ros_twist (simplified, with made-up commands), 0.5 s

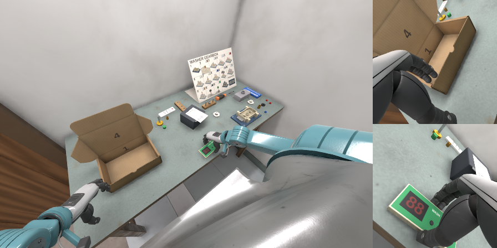R 335 -366 15, 0 0 -100, 100 7 0, 51, tips 15 13 124, 21 79 126, 4 80 125. L 341 136 131, 0 1 -100, -87 50 0, 73, tips 15 -3 124, 21 -90 125, 4 -91 125. Base. Head -35 49. Camera 112 -45 623, 54 -38 -75, -58 -82 0

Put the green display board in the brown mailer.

right_twist: {linear: {x: 0.001, y: 0.004, z: 0.135}, angular: {x: 0.00, y: 0.00, z: 0.00}}
right_gripper: {position: 0.036}
right_thumb: {thumb_x: 0.000, thumb_y: 0.000, thumb_z: 0.000}
right_index: {index_x: 0.000, index_y: 0.000, index_z: 0.000}
right_middle: {middle_x: 0.000, middle_y: 0.000, middle_z: 0.000}
left_twist: {linear: {x: 0.000, y: 0.000, z: 0.000}, angular: {x: 0.00, y: 0.00, z: 0.00}}
left_gripper: {position: 0.073}
left_thumb: {thumb_x: 0.000, thumb_y: 0.000, thumb_z: 0.000}
left_index: {index_x: 0.000, index_y: 0.000, index_z: 0.000}
left_middle: {middle_x: 0.000, middle_y: 0.000, middle_z: 0.000}
cmd_vel: {linear: {x: 0.000, y: 0.000}, angular: {z: 0.000}}
head: {pan: 0.00, tilt: 0.00}
